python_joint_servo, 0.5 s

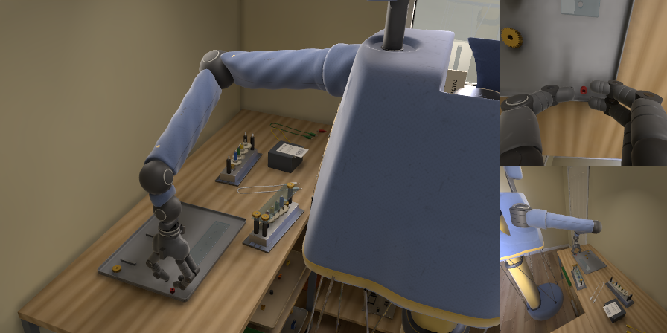R joints 80 18 -114 107 -67 -17 -2, 587 18 36, 0 1 -100, -100 1 0, 22, tips 0 -25 159, 15 19 160, -15 19 160. Torso joints 846. Base. Camera -69 1045 1127, 32 -80 -50, -93 -38 1
arm.servo_j([1.400, 0.309, -1.985, 1.865, -1.163, -0.292, -0.028])
arm.gripper.move(0.022)
arm.move_thumb(0.000, -0.025, 0.159)
arm.move_index(0.015, 0.019, 0.160)
arm.move_middle(-0.015, 0.019, 0.160)
torso.move(0.846)
base.move(0.000, 0.000, 0.000)

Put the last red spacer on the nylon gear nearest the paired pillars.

arm.servo_j([1.398, 0.308, -1.987, 1.864, -1.162, -0.297, -0.028])
arm.gripper.move(0.014)
arm.move_thumb(0.000, -0.019, 0.157)
arm.move_index(0.015, 0.018, 0.160)
arm.move_middle(-0.015, 0.017, 0.159)
